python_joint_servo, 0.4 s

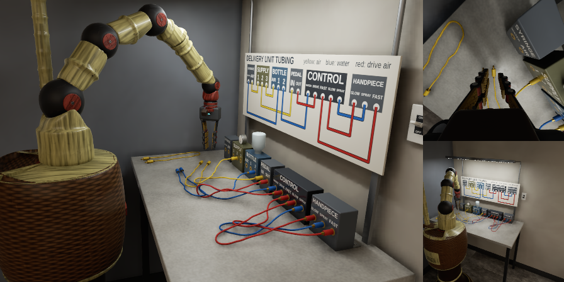R joints -30 38 20 74 0 47 -24, 626 351 96, 0 0 -100, 82 -58 0, 24. Torso joints 257. Base. Camera 128 -1084 516, 32 91 -26, 94 -33 2
arm.servo_j([-0.531, 0.670, 0.348, 1.292, 0.003, 0.825, -0.427])
arm.gripper.move(0.024)
torso.move(0.257)
base.move(0.000, 0.000, 0.000)

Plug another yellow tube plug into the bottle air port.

arm.servo_j([-0.525, 0.670, 0.363, 1.306, 0.003, 0.796, -0.433])
